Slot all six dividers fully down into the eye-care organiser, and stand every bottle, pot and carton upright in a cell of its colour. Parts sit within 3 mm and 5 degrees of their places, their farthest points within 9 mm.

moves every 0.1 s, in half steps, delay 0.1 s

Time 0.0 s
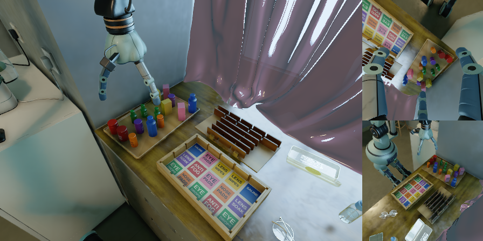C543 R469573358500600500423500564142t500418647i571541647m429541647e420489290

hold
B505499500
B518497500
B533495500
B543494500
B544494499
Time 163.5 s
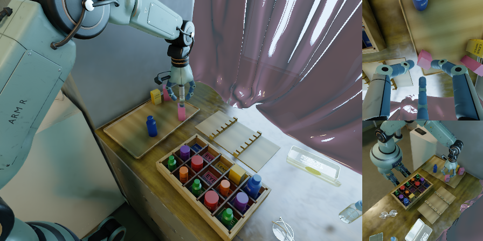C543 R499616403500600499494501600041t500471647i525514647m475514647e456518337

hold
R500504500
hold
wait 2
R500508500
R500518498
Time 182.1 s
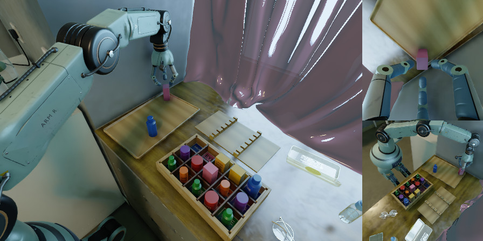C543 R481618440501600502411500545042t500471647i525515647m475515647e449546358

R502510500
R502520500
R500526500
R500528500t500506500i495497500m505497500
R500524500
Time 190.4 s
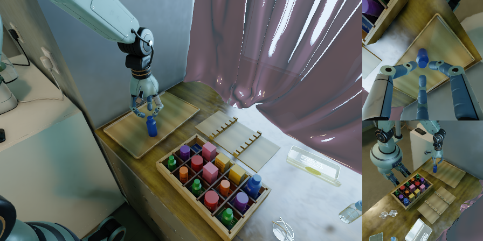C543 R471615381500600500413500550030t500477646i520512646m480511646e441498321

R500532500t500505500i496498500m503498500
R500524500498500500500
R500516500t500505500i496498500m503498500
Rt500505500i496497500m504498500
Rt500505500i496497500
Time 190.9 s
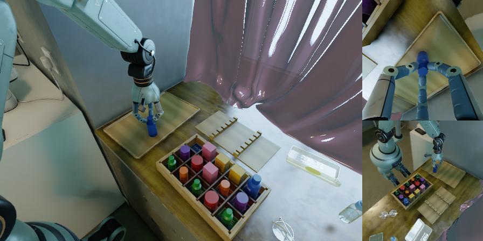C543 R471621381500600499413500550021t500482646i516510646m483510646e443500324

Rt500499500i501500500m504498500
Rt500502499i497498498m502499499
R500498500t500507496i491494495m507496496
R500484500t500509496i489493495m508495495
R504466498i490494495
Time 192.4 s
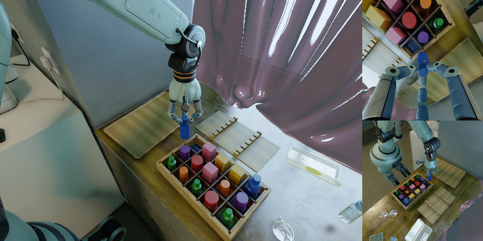C543 R505607363499600499413499550017t500484646i514509646m485508646e450497314

R539508479
R517512491
R506510496
hold
hold
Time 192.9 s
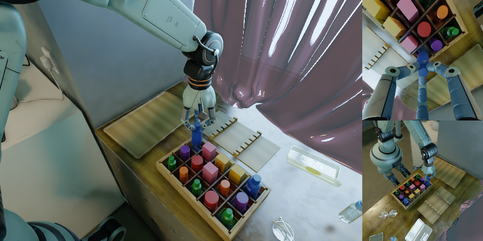C543 R512610359499600499413500550017t500484646i514509646m485508646e455500314

hold
hold
R500510500
R500522498
R500532498
R500536498502500500500
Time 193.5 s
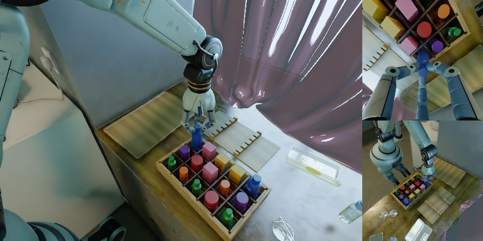C543 R512613359500600499413500550017t500484646i514509646m485508646e456501315

R500534500
R500528500t500508497i491493495m509495496
R500520500t500503499i497498499m503498499
R500512500t500499500i501501500m499501500
Rt500497500i503502500m497502500
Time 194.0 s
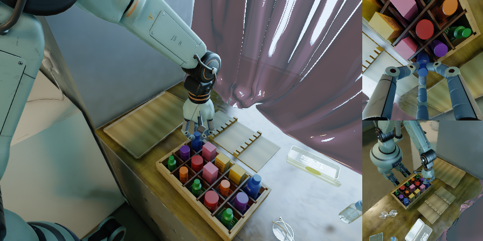C543 R512620359500600500413500550019t500484647i515510647m484509646e459504317

hold
Rt500498500
hold
R500498500t500494500i505502500m496502500
R500486500t500482500i515508500m486508500
R500470500t500471500i525514500m476514500
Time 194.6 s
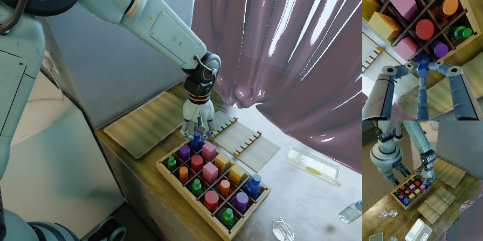C543 R512620358499600500413500550030t500477647i520512646m480511646e459504317

R500444500t500465500i531518500m469518500
R498424498t500474500i524514500m475514500
R492414493
R483412485
R468416474
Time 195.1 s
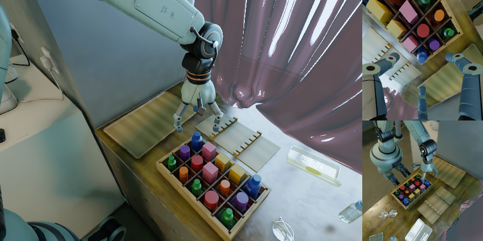C543 R511602357500600500413500550107t500438647i553531647m447530647e453497312

R453428461
R441450450
R436474446
R443490454
R453498461
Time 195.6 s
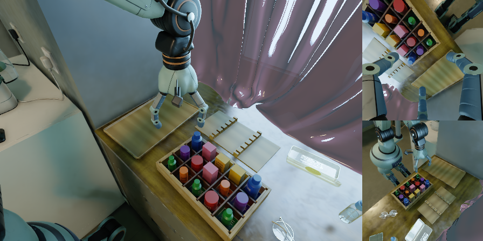C543 R495588344500600501413500550109t500438647i554531647m446531647e434486297

R470502476
R487500489
R496500496
hold
hold
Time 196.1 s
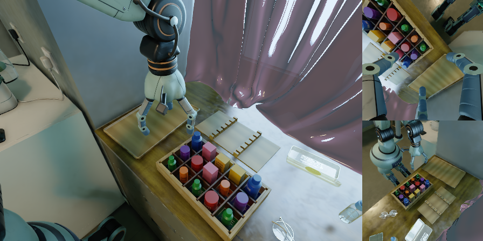C543 R491588341500600500413500550109t500438647i554531647m446531647e430485294

hold
hold
hold
hold
hold
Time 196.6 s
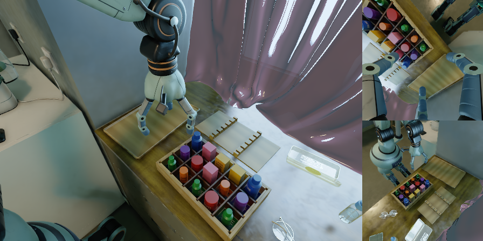C543 R491588341500600500413500550109t500438647i554531647m446531647e430485294

hold
hold
hold
hold
hold
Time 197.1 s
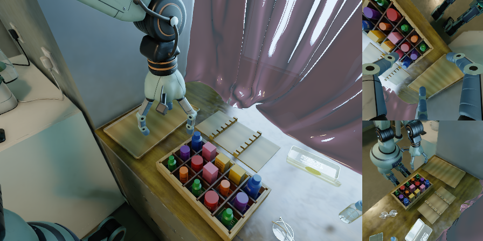C543 R491588341500600500413500550109t500438647i554531647m446531647e430485294

done
